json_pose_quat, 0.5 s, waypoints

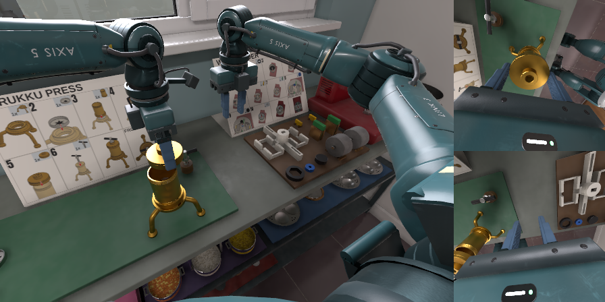R 541 -302 217, 1 0 -100, 2 -100 0, 36. L 460 -86 221, -1 0 -100, -100 2 1, 76. Base. Camera 103 -41 513, 66 -36 -66, -48 -88 0
{"right": {"position": [0.541, -0.302, 0.217], "rotation": [0.001, 1.000, 0.010, 0.003], "gripper": 0.036}, "left": {"position": [0.460, -0.086, 0.221], "rotation": [0.003, 0.701, -0.713, -0.003], "gripper": 0.076}, "base": [0.000, 0.000, 0.000]}

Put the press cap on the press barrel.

{"right": {"position": [0.541, -0.302, 0.218]}, "left": {"position": [0.456, -0.069, 0.195], "gripper": 0.066}}
